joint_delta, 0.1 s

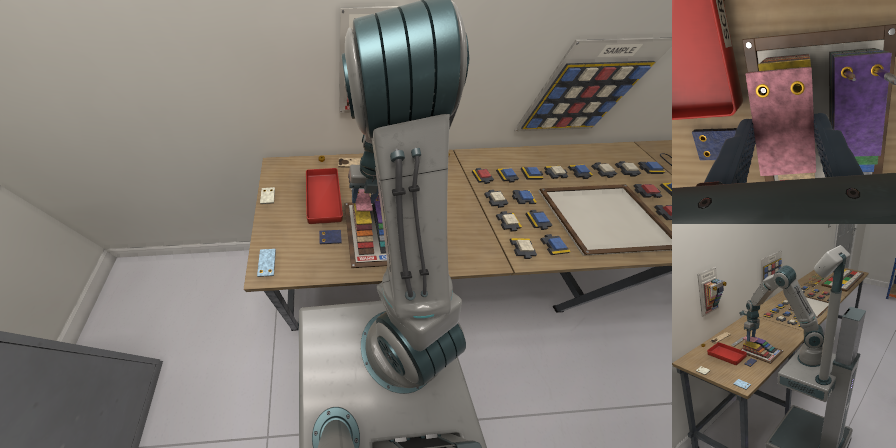R joints -26 24 -31 123 28 38 -23, 476 18 106, 3 8 -100, -3 -100 -8, 47. Torso joints 496. Base. Head -5 56. Camera -6 144 695, 56 -5 -83, -9 -100 0

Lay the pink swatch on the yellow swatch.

R503503502500502498497490 B500500500
